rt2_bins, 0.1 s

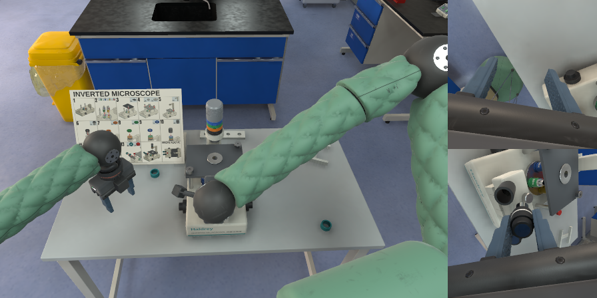R 485 193 253, 62 -1 -78, 78 -5 62, 28. L 527 462 204, 0 1 -100, 76 -65 0, 67. Camera -24 206 950, 71 -5 -71, -6 -100 2

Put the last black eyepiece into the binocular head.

0 125 132 124 127 126 131 214 128 128 128 128 128 128 100
